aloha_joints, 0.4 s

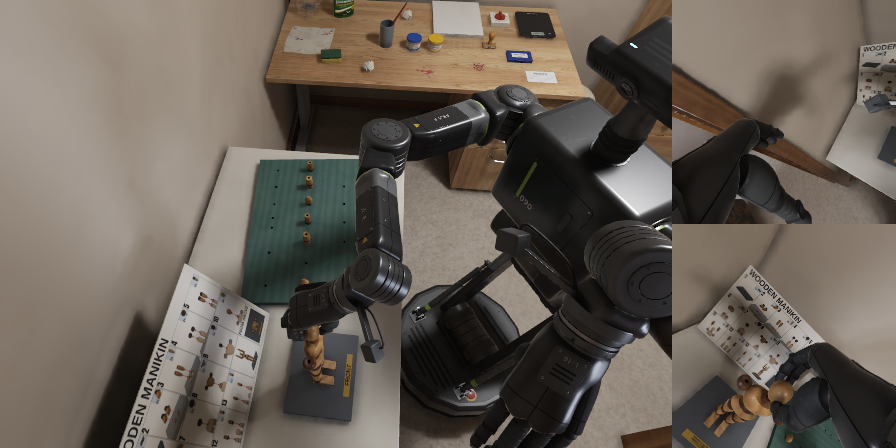R joints 96 1 -84 65 53 -94 80, 597 22 316, 4 -4 -100, 93 -35 5, 24, tips 14 27 124, 24 65 125, 6 66 125, -10 43 56, -22 42 51. L joints 125 47 -79 99 81 -115 74, 434 265 527, 0 0 -100, -87 -50 0, 96, tips 15 12 123, 21 -106 124, 4 -106 125, -13 -107 122, -28 -104 102. Torso joints 384. Base. Camera 649 271 1050, -22 -51 -83, -91 41 -1
[2.175, 0.813, -1.378, 1.731, 1.419, -2.015, 1.291, 1.00, 0.015, 0.012, 0.123, 0.021, -0.106, 0.124, 0.004, -0.106, 0.125, -0.013, -0.107, 0.122, -0.028, -0.104, 0.102, 1.679, 0.021, -1.464, 1.132, 0.925, -1.643, 1.397, 0.25, 0.014, 0.027, 0.124, 0.024, 0.065, 0.125, 0.006, 0.066, 0.125, -0.010, 0.043, 0.056, -0.022, 0.042, 0.051, 0.384, 0.000, 0.000, 0.000]

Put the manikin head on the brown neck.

[2.175, 0.813, -1.378, 1.731, 1.419, -2.016, 1.291, 1.00, 0.015, 0.012, 0.123, 0.021, -0.106, 0.124, 0.004, -0.106, 0.125, -0.013, -0.107, 0.122, -0.028, -0.104, 0.102, 1.678, 0.030, -1.463, 1.145, 0.925, -1.647, 1.400, 0.09, 0.015, 0.042, 0.120, 0.023, 0.059, 0.123, 0.006, 0.059, 0.123, -0.010, 0.043, 0.056, -0.022, 0.042, 0.050, 0.384, 0.000, 0.000, 0.000]
